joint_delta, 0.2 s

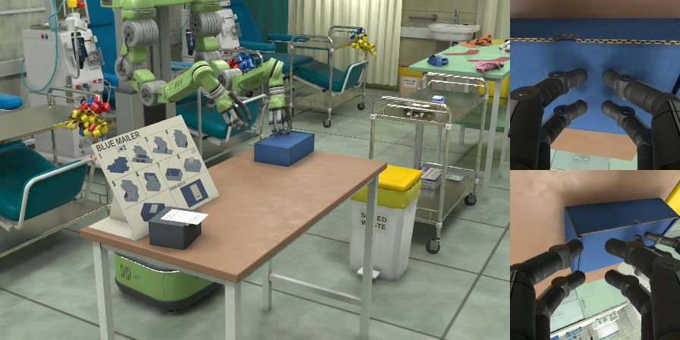R joints 5 -26 74 70 69 -115 -62, 541 -107 154, 39 48 -78, -33 87 36, 20, tips 18 -19 147, 18 18 146, -18 18 147, -18 -19 147. L joints -13 6 53 55 44 -120 -28, 605 62 93, 25 -10 -96, -10 99 -13, 13, tips 19 14 146, 18 -15 147, -18 -15 146, -18 15 147. Torso joints 687. Base. Camera 2085 -2026 794, -58 75 -32, 79 61 0

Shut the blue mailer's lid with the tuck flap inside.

R500500500501500500500501t500500500i500500500m500500500r500499500 L500499515497511483510505t501505502i500500500m500500500r500500500 B500500500
